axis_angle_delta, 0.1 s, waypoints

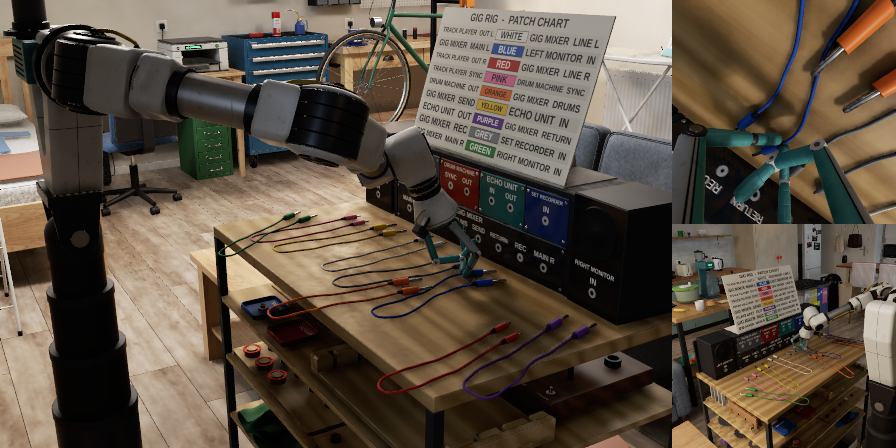R 665 -317 -11, 39 -12 -91, -5 99 -14, 28, tips 0 -10 175, -38 -22 122, -7 4 173. Base. Camera -212 -1421 569, 45 84 -31, 88 -48 -2

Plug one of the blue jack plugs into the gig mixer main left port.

position: -0.1 -1.0 2.2; rotation: 0.05 -0.97 0.23 0.2; gripper: 2.5; thumb: 0.0 0.1 -0.1; index: 0.0 0.0 0.1; middle: 0.1 -0.2 -0.1
base: 0.0 -0.1 0.0
